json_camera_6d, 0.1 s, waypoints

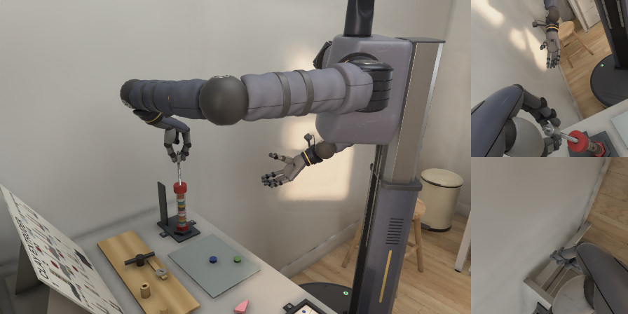R 124 39 1337, -97 -2 -25, -17 78 60, 96, tips 15 -12 123, 21 106 124, 4 106 125, -13 107 122, -28 104 102. L -163 -1 1006, 0 92 39, -69 28 -67, 9, tips 15 -34 124, 24 -57 125, 6 -60 125, -10 -43 56, -22 -42 51. Base. Camera 638, 0 -93 -38
{"right": {"position": [0.124, 0.039, 1.337], "rotation": [-0.182, -0.629, 0.756, -0.175, 0.777, 0.605], "gripper": 0.096, "thumb": [0.015, -0.012, 0.123], "index": [0.021, 0.106, 0.124], "middle": [0.004, 0.106, 0.125], "ring": [-0.013, 0.107, 0.122], "little": [-0.028, 0.104, 0.102]}, "left": {"position": [-0.163, -0.001, 1.006], "rotation": [0.727, 0.262, -0.634, -0.686, 0.284, -0.670], "gripper": 0.009, "thumb": [0.015, -0.034, 0.124], "index": [0.024, -0.057, 0.125], "middle": [0.006, -0.060, 0.125], "ring": [-0.010, -0.043, 0.056], "little": [-0.022, -0.042, 0.051]}, "base": [0.000, 0.000, 0.000]}

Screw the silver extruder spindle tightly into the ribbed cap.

{"right": {"position": [0.124, 0.039, 1.337], "rotation": [-0.181, -0.631, 0.755, -0.179, 0.776, 0.605], "gripper": 0.096, "thumb": [0.015, -0.012, 0.123], "index": [0.021, 0.106, 0.124], "middle": [0.004, 0.106, 0.125], "ring": [-0.013, 0.107, 0.122], "little": [-0.028, 0.104, 0.102]}, "left": {"position": [-0.163, -0.001, 1.006], "rotation": [0.279, 0.363, -0.889, -0.960, 0.106, -0.258], "gripper": 0.000, "thumb": [0.016, -0.048, 0.120], "index": [0.022, -0.050, 0.123], "middle": [0.005, -0.053, 0.122], "ring": [-0.010, -0.042, 0.056], "little": [-0.021, -0.041, 0.051]}, "base": [0.000, 0.000, 0.000]}
